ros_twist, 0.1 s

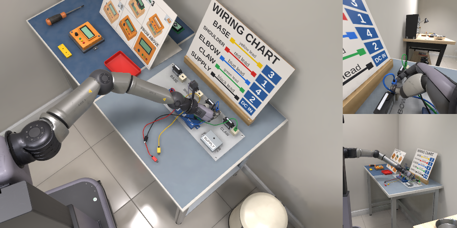R 70 -797 55, 18 -73 -65, -96 -28 5, 3, tips 13 28 104, 13 49 105, 6 37 55, -8 36 49. Base. Camera -394 -377 1286, 38 -18 -91, -38 -93 2

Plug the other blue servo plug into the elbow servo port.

twist: {linear: {x: 0.000, y: 0.000, z: 0.000}, angular: {x: 0.00, y: 0.00, z: 0.00}}
gripper: {position: 0.000}
thumb: {thumb_x: 0.003, thumb_y: 0.019, thumb_z: -0.010}
index: {index_x: 0.001, index_y: -0.011, index_z: -0.011}
middle: {middle_x: 0.000, middle_y: 0.000, middle_z: 0.000}
ring: {ring_x: 0.000, ring_y: 0.003, ring_z: -0.012}
cmd_vel: {linear: {x: 0.000, y: 0.000}, angular: {z: 0.00}}
